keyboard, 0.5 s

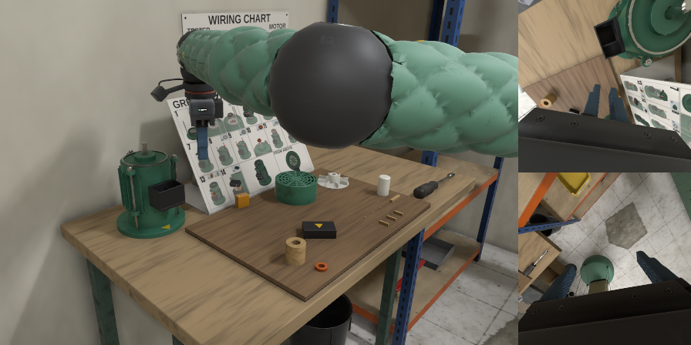R 902 162 1299, 0 100 0, 96 0 29, 110. L -121 306 863, -1 100 0, -19 0 98, 17. Base. Camera 1296, 0 38 93, 100 0 0

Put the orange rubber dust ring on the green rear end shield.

L> d89 f38 s65 e1 z6
